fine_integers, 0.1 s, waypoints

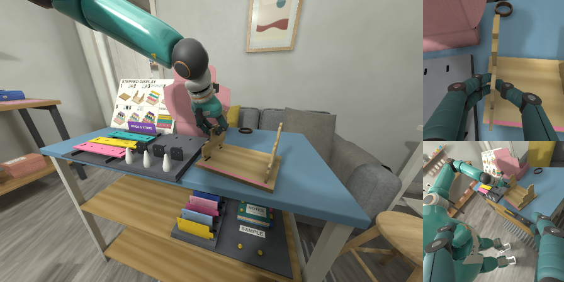R 382 -94 412, -8 83 -55, 88 -20 -43, 126, tips 0 -75 146, 12 74 147, -12 74 147. L 488 377 96, 53 22 -82, 31 -95 -6, 0, tips 0 9 145, 12 -8 146, -12 -8 146. Base. Head 46 23. Camera 172 66 253, 64 66 -40, 72 -70 0
38184,-9389,41219,-18678,-11677,-5316,12610,0,-7490,14558,1151,7364,14674,-1152,7364,14674,48819,37650,9612,-28359,-4203,-8677,30,0,924,14467,1151,-822,14619,-1152,-811,14614,0,0,0,8002,4088

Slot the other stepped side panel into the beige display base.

38141,-9371,41180,-18703,-11658,-5338,12610,0,-7487,14559,1152,7360,14675,-1151,7360,14675,48825,37644,9411,-28322,-4391,-8681,0,0,-1181,13278,1152,851,13794,-1151,833,13786,-68,42,3,7998,4085
